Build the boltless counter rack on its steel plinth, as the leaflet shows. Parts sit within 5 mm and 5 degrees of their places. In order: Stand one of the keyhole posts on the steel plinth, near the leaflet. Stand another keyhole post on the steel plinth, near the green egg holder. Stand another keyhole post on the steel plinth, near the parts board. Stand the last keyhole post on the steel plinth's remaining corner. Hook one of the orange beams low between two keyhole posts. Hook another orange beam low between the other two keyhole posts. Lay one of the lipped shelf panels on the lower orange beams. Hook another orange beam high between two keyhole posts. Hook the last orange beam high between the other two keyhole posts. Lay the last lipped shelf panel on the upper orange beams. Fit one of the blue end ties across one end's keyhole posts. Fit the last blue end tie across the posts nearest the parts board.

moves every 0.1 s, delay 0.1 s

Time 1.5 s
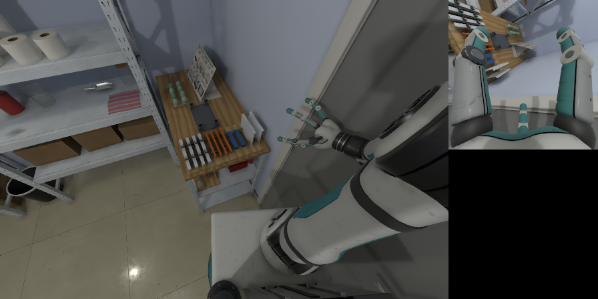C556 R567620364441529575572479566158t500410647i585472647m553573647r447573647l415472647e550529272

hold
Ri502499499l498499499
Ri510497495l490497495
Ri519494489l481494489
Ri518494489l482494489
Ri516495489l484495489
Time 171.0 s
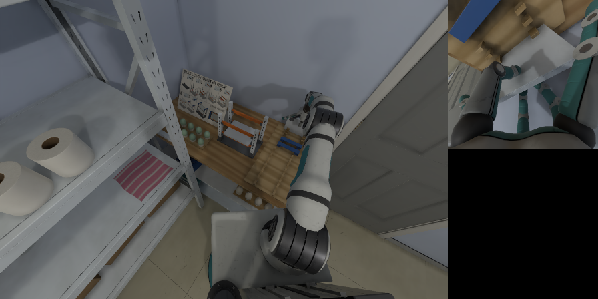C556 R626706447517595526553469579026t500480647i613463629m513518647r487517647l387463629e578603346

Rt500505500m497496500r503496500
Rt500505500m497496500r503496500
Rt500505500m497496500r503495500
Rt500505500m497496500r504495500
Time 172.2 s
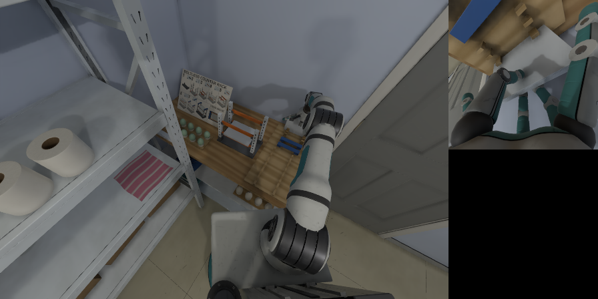C556 R625706447517595525553469579005t500490647i607465634m507508646r494509647l392465634e578604346

R499480499i494502505l506502505
R499477498i494502504l506502504
R498480496i494502504m496496497l505501503
R496486493
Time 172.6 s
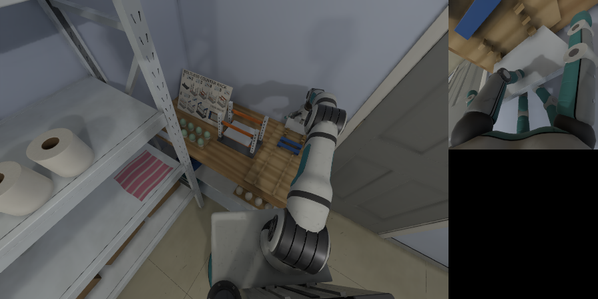C556 R625700447517595525553469579005t500490647i601467639m507508646r494508647l399467639e577599345

R494491490i495502503r504493496l504501503
R493496488t500507496m496496497r505494496l505502503
R492499488l503501502
R492501488i497501501l499500499
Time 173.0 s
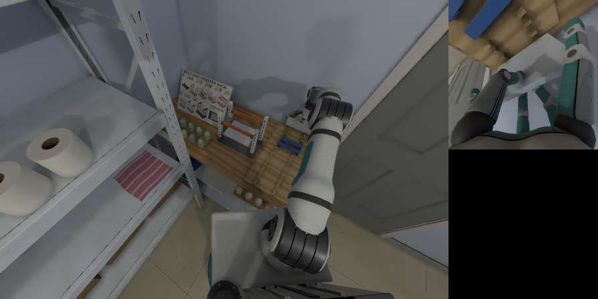C556 R623696444517595526553469579003t500492646i595469643m506508646r494507646l404468642e576591343

R492502488i497501501l500500499
Ri497501501l501500500
Ri497501501l503501501
R500498499l504502502
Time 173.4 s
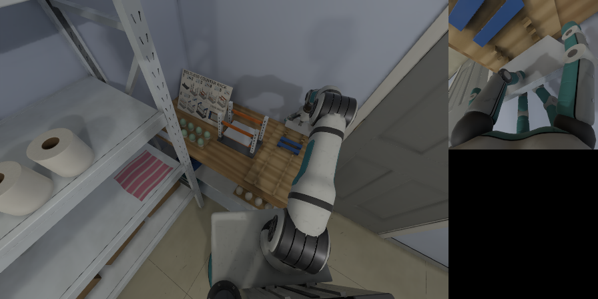C556 R620697440517595526553469579002t500492646i592470644m507508646r494507646l405469642e575586342

Rl504502502
R499495498t500509495i501499500m494493495r507491494l502501501
R498485497t500515490m491489491r510487489
R496476494499497498500t500516489m490488490r511486488
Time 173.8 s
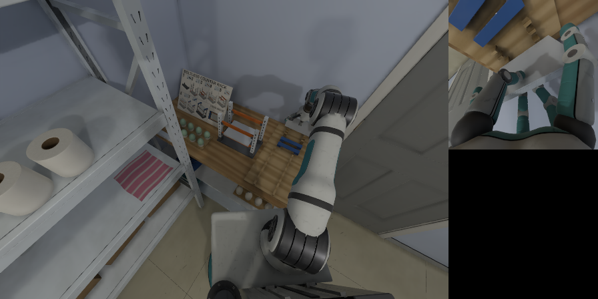C556 R620697440517595526553469579002t500492646i590471645m507507646r494507646l409471644e575586342

R491473488495489494500t500516489i499500500l501500500
R487477482491481489500
R483487478488474484500i499501500l501500501
R482496475486470482500
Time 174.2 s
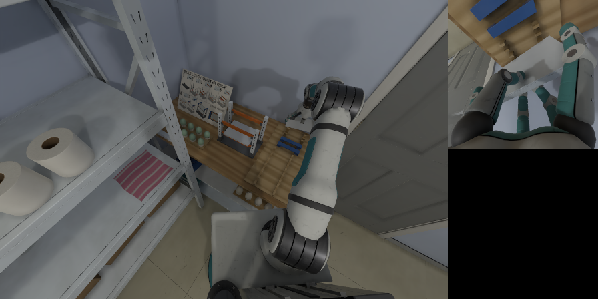C556 R617687434524595522532472590000t500493645i589471645m506507645r494506646l410471644e571576339

R482499475486468482500
R484499476487468483500
R485498477487467483500
R485498477486467483500
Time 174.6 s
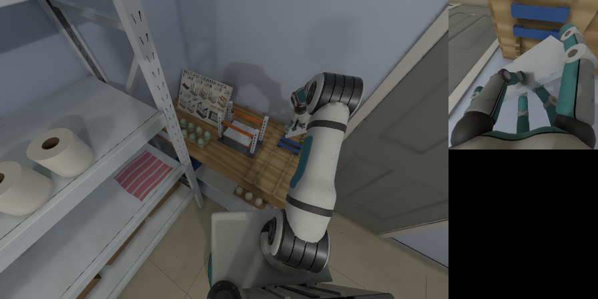C556 R611687425537591518487486598000t500493645i589471645m506507645r495506646l410471645e564568336

R485497478486466484500
R485498478486466485500
R485499477486466486500
R484502477486467486500
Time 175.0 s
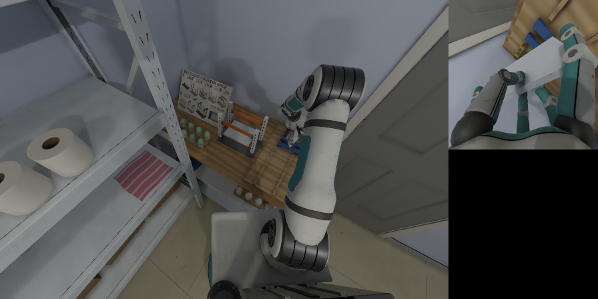C556 R604686415549584523436517575000t500493646i589471645m506506645r495506646l410471645e558560332

R484504477485467486500t500515491
R484506476485466487500
R484507475485466487500
R484508474485467486500
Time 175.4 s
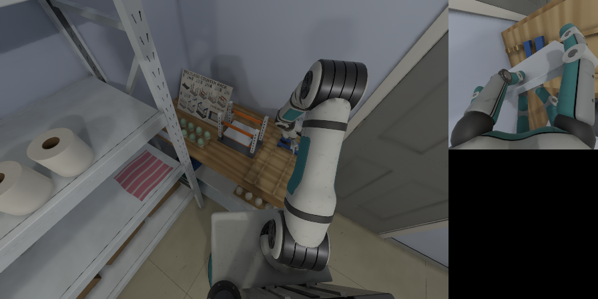C556 R598688407552580530416542535000t500493646i589471645m506506645r495506646l411471645e554556328

R484508474486466486500
R484508473487466486500
R485508470488466486500
R483509469490465487500
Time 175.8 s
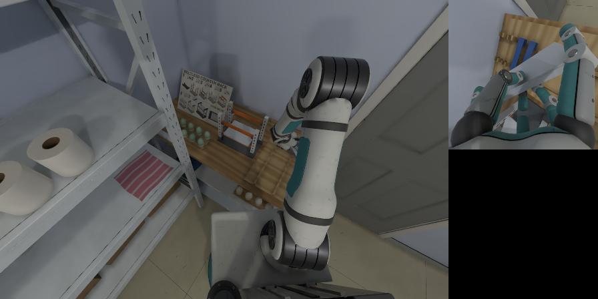C556 R590692395551576541426562476000t500492646i589471645m506506645r495506645l411471645e552553326

R480513470492466489500
R480517474495471492500
R484522482497480496500
R490521490499489499500
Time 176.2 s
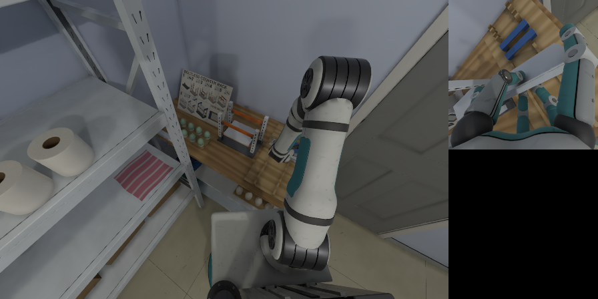C556 R581699384540574554455567441000t500492646i589471645m506506645r495506645l411471645e552552326

R496513496500495500500
R499503498
hold
hold
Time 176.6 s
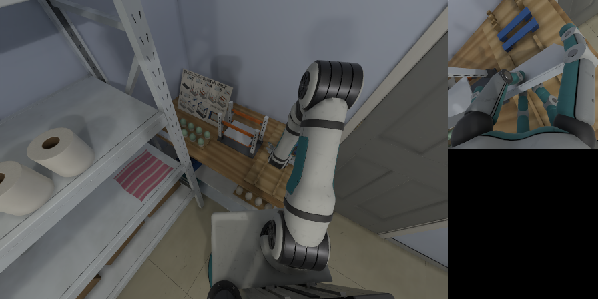C556 R579704382536575556459567438000t500492646i589471645m506506645r495506645l411471645e554557330

hold
hold
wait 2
R501499499r510486489
R502499499
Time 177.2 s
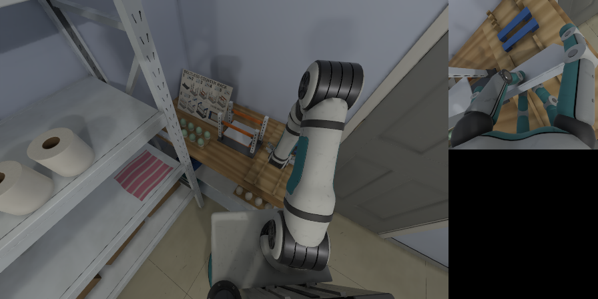C556 R579704382536575556459567438000t500492646i589471645m506506645r495506645l411471645e554557330

hold
hold
R501502502
R502505505
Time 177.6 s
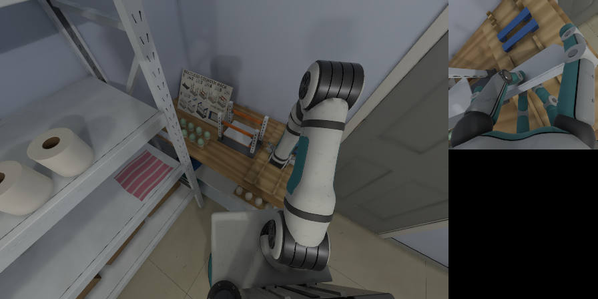C556 R580704382536575556459567438000t500492646i589471645m506506645r494506645l411471645e554557330

R503506506
R503505505501500499500
R502503502
hold
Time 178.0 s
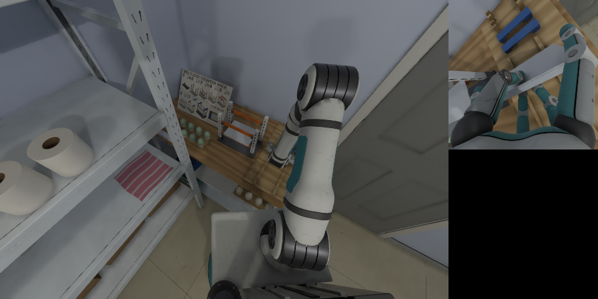C556 R581707385537574556459567438000t500492646i589471645m506506645r494506645l411471645e555560332

R500499499
hold
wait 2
R498502493499500501500t500508496m495494496r505492495
R495506488t500499500m500499500r500499500
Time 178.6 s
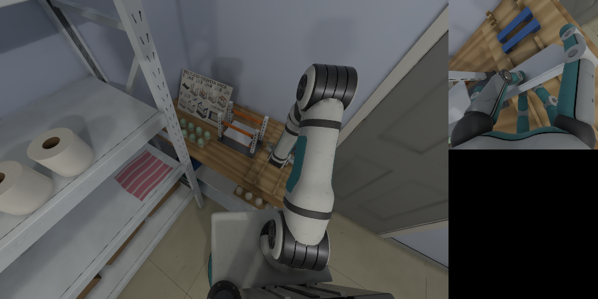C556 R581707385537574556460567438000t500492646i589471645m506506645r494506645l411471645e555560333

R493508486m500501500r500501500
R492509486499500500500m500501499
R492510487498500501500t500500499m500501499r500501499
R494511489t500499499i502499499m500501499r500501499l498500499
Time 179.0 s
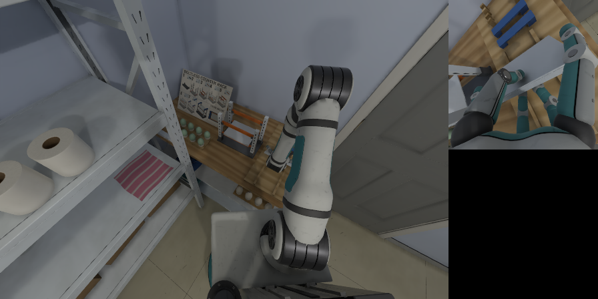C556 R578710380536575555459566437005t500490647i589471645m507508646r493508646l411471645e553562335

R495513491499500501500t500494499i503499499m502503500r497503499l497499499
R496514492499500501500t500489500i513496493m505508501r494508500l487496492
R497515494499500501500t500486500i516495490m508512501r492512500l484495489
R498515496499500501500t500488501i515495490m511516501r490515500l485495489
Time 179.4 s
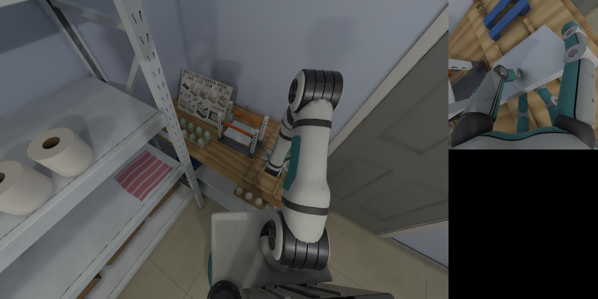C556 R575715377536577554458564436011t500487646i592470644m508510645r492510646l408470644e553566338

R499514497499500501500t500490500i511496492m512517499r489516499l488496491
R500513498499500501500t500491500i507497494m512517499r489516499
R500512498499500501500t500490500i504498496m507510500r489515499l496499496
R500510499499500501500t500489500m504505501r489514498
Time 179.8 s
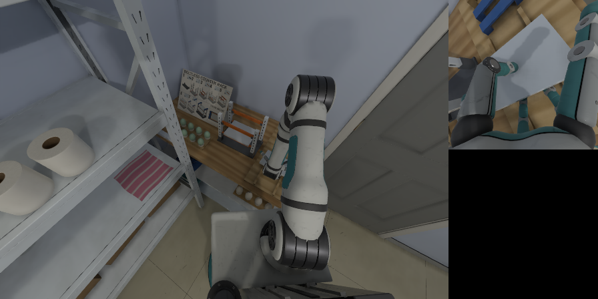C556 R575723375535578552457563435053t500470646i611464631m522530645r479529645l389464631e553572342

R500507498498500501500t500489500i504499496m503504501r490513498l499499499
R499503497496500502500t500489500i503500498m505506501r496504501l498499498
R499501496496500503500t500489500m508509500r499501503
R499500496496500503500t500490500i503499497m508510500l498499498
